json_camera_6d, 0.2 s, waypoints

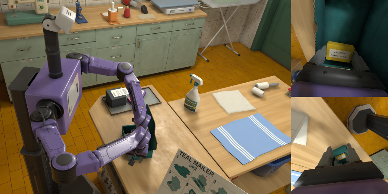R -52 300 1356, -14 61 78, -98 -18 -3, 46. L -37 281 1590, -10 78 62, 96 -8 25, 78. Base. Camera 2111, 9 -78 -62
{"right": {"position": [-0.052, 0.300, 1.356], "rotation": [-0.122, 0.769, -0.627, -0.983, -0.181, -0.031], "gripper": 0.046}, "left": {"position": [-0.037, 0.281, 1.590], "rotation": [-0.248, -0.621, 0.744, 0.964, -0.081, 0.253], "gripper": 0.078}, "base": [0.000, 0.000, 0.000]}

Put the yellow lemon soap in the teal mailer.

{"right": {"position": [-0.052, 0.300, 1.356], "rotation": [-0.123, 0.769, -0.627, -0.983, -0.182, -0.030], "gripper": 0.046}, "left": {"position": [-0.041, 0.304, 1.608], "rotation": [-0.247, -0.619, 0.746, 0.964, -0.083, 0.251], "gripper": 0.072}, "base": [0.000, 0.000, 0.000]}
